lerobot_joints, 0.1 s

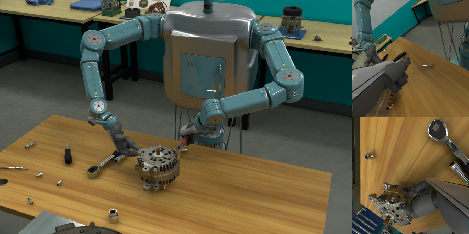R joints 97 36 -132 79 4 30 -110, 559 -97 127, 19 98 0, 0 0 -100, 1, tips 26 35 124, 27 54 125, 4 48 121. L joints 82 33 -94 92 104 -55 -43, 436 71 96, -12 8 -99, 8 99 7, 0, tips 54 -100 78, 24 -43 56, 5 -40 53. Torso joints 288. Base. Camera 1671 512 958, -81 -33 -48, -38 93 -1
{"right_j1.pos": 97.0, "right_j2.pos": 35.6, "right_j3.pos": -131.7, "right_j4.pos": 78.6, "right_j5.pos": 4.3, "right_j6.pos": 30.3, "right_j7.pos": -110.3, "right_grip.pos": 1, "right_thumb_x.pos": 26.4, "right_thumb_y.pos": 35.1, "right_thumb_z.pos": 123.6, "right_index_x.pos": 27.2, "right_index_y.pos": 54.3, "right_index_z.pos": 124.8, "right_middle_x.pos": 4.5, "right_middle_y.pos": 48.1, "right_middle_z.pos": 121.0, "left_j1.pos": 82.0, "left_j2.pos": 33.1, "left_j3.pos": -94.3, "left_j4.pos": 92.0, "left_j5.pos": 103.7, "left_j6.pos": -55.5, "left_j7.pos": -42.8, "left_grip.pos": 0, "left_thumb_x.pos": 54.4, "left_thumb_y.pos": -99.6, "left_thumb_z.pos": 77.9, "left_index_x.pos": 23.7, "left_index_y.pos": -43.4, "left_index_z.pos": 56.4, "left_middle_x.pos": 5.3, "left_middle_y.pos": -40.0, "left_middle_z.pos": 53.4, "t1.pos": 288.3, "forward.pos": 0.0, "left.pos": 0.0, "turn_left.pos": 0.0}

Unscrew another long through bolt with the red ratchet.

{"right_j1.pos": 96.5, "right_j2.pos": 35.2, "right_j3.pos": -131.1, "right_j4.pos": 78.0, "right_j5.pos": 4.5, "right_j6.pos": 30.3, "right_j7.pos": -110.7, "right_grip.pos": 0, "right_thumb_x.pos": 24.6, "right_thumb_y.pos": 65.8, "right_thumb_z.pos": 108.6, "right_index_x.pos": 19.7, "right_index_y.pos": 36.8, "right_index_z.pos": 116.8, "right_middle_x.pos": 4.3, "right_middle_y.pos": 48.0, "right_middle_z.pos": 120.4, "left_j1.pos": 84.1, "left_j2.pos": 30.2, "left_j3.pos": -98.8, "left_j4.pos": 96.6, "left_j5.pos": 89.1, "left_j6.pos": -44.2, "left_j7.pos": -9.9, "left_grip.pos": 0, "left_thumb_x.pos": 54.3, "left_thumb_y.pos": -99.6, "left_thumb_z.pos": 78.0, "left_index_x.pos": 23.5, "left_index_y.pos": -47.8, "left_index_z.pos": 54.9, "left_middle_x.pos": 4.7, "left_middle_y.pos": -45.7, "left_middle_z.pos": 52.3, "t1.pos": 288.6, "forward.pos": 0.1, "left.pos": 0.0, "turn_left.pos": 0.0}
